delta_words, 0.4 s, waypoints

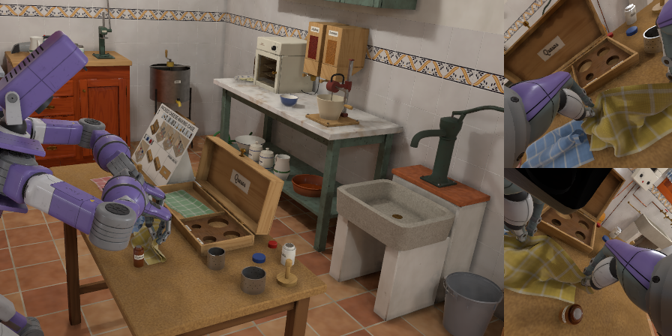R -234 791 1423, 0 100 0, 94 0 34, 0, tips 15 39 125, 22 50 126, 2 47 125, -13 47 121. L -271 801 1573, 1 100 0, -86 0 -51, 0, tips 15 -40 125, 22 -54 127, 2 -49 125, -12 -47 121. Base. Camera 877, 3 35 93, 100 -8 0

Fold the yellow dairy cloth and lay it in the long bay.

R right 3 up 25 near 12 ccw 5 open 1t504535482i497479490m503491495r500500500 L left 22 up 29 near 14 tipaway 0t504465482i497522490m503510494r500500500
